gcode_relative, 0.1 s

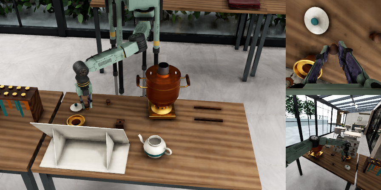R 651 -494 69, 0 0 -100, -9 100 0, 26. Base. Camera 2011 -619 1243, -73 25 -64, 32 95 0

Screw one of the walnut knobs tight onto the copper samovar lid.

G91 G1 X-0.3 Y0.2 Z2.9 A0.0 B0.0 C0.0 S16.4
